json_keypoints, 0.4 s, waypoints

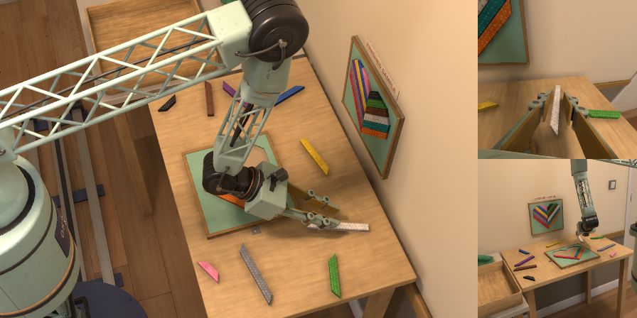R 805 -94 864, 78 -31 -54, -37 -93 0, 32. Camera 363 -850 2343, 15 56 -82, 95 -30 -3
{"arm": {"points": [710.8, -56.4, 927.8, 814.4, -69.8, 863.4, 795.4, -117.9, 863.6]}}

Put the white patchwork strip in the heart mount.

{"arm": {"points": [707.6, -57.4, 895.2, 811.8, -70.4, 831.7, 792.8, -118.4, 831.3]}}
